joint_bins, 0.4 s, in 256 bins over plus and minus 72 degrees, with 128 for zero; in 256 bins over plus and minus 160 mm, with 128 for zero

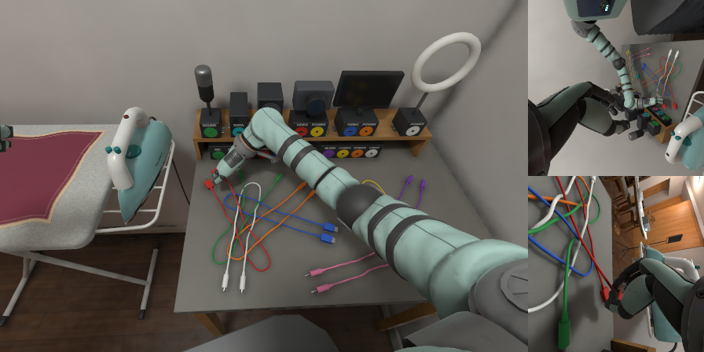R joints 49 18 -21 59 105 -94 -81, 556 -69 45, 33 26 -90, -49 87 7, 0, tips 15 30 90, 17 43 92, 6 38 53. L joints 71 100 -44 125 155 -55 -79, 406 191 406, 64 -31 -70, 44 90 0, 20, tips 13 -23 105, 18 -55 105, 4 -56 105. Torso joints 266. Base. Head -19 46. Camera 121 -25 606, 57 -23 -79, -32 -95 3

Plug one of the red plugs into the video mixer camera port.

118 136 128 153 114 140 149 1 128 128 128 128 128 128 128 128 128 128 128 128 128 128 128 128 64 128 128 128 128 128 128 128 128 128 128 128 128 128 128 128
